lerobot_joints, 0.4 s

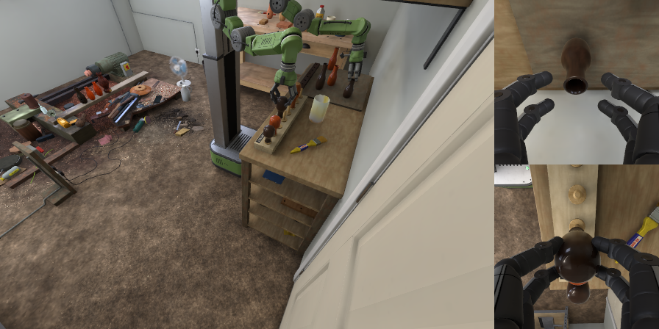R joints 23 -20 77 52 55 -140 30, 454 -354 988, 0 1 -100, 100 2 0, 29, tips 19 -21 146, 18 24 146, -18 25 146, -18 -24 146. L joints -1 34 20 44 31 -100 -59, 705 182 947, 26 -1 -97, 3 100 0, 54, tips 19 35 146, 18 -35 147, -18 -35 146, -18 35 147. Torso joints 808. Base. Camera 721 -1198 1514, -31 59 -75, 88 48 1
{"right_j1.pos": 23.0, "right_j2.pos": -20.3, "right_j3.pos": 77.3, "right_j4.pos": 52.2, "right_j5.pos": 54.5, "right_j6.pos": -140.2, "right_j7.pos": 30.3, "right_grip.pos": 23, "right_thumb_x.pos": 19.2, "right_thumb_y.pos": -20.7, "right_thumb_z.pos": 145.8, "right_index_x.pos": 18.4, "right_index_y.pos": 24.2, "right_index_z.pos": 145.9, "right_middle_x.pos": -18.4, "right_middle_y.pos": 24.9, "right_middle_z.pos": 146.0, "right_ring_x.pos": -18.4, "right_ring_y.pos": -23.7, "right_ring_z.pos": 146.2, "left_j1.pos": -1.3, "left_j2.pos": 34.0, "left_j3.pos": 19.9, "left_j4.pos": 44.1, "left_j5.pos": 30.9, "left_j6.pos": -99.8, "left_j7.pos": -59.5, "left_grip.pos": 43, "left_thumb_x.pos": 18.8, "left_thumb_y.pos": 35.0, "left_thumb_z.pos": 146.2, "left_index_x.pos": 18.4, "left_index_y.pos": -35.3, "left_index_z.pos": 146.6, "left_middle_x.pos": -18.4, "left_middle_y.pos": -35.4, "left_middle_z.pos": 146.3, "left_ring_x.pos": -18.4, "left_ring_y.pos": 35.3, "left_ring_z.pos": 146.6, "t1.pos": 807.8, "forward.pos": 0.0, "left.pos": 0.0, "turn_left.pos": 0.0}

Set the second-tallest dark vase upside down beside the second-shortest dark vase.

{"right_j1.pos": 23.0, "right_j2.pos": -19.4, "right_j3.pos": 70.5, "right_j4.pos": 54.5, "right_j5.pos": 49.5, "right_j6.pos": -133.1, "right_j7.pos": 25.3, "right_grip.pos": 11, "right_thumb_x.pos": 18.3, "right_thumb_y.pos": 1.3, "right_thumb_z.pos": 135.9, "right_index_x.pos": 20.4, "right_index_y.pos": -9.8, "right_index_z.pos": 129.9, "right_middle_x.pos": -16.4, "right_middle_y.pos": -10.1, "right_middle_z.pos": 130.0, "right_ring_x.pos": -16.4, "right_ring_y.pos": 11.3, "right_ring_z.pos": 129.2, "left_j1.pos": -1.5, "left_j2.pos": 37.7, "left_j3.pos": 12.3, "left_j4.pos": 38.8, "left_j5.pos": 25.7, "left_j6.pos": -87.8, "left_j7.pos": -63.8, "left_grip.pos": 41, "left_thumb_x.pos": 18.8, "left_thumb_y.pos": 33.0, "left_thumb_z.pos": 146.2, "left_index_x.pos": 18.4, "left_index_y.pos": -32.8, "left_index_z.pos": 146.5, "left_middle_x.pos": -18.4, "left_middle_y.pos": -33.0, "left_middle_z.pos": 146.3, "left_ring_x.pos": -18.4, "left_ring_y.pos": 32.9, "left_ring_z.pos": 146.7, "t1.pos": 807.9, "forward.pos": 0.0, "left.pos": -0.1, "turn_left.pos": 0.0}
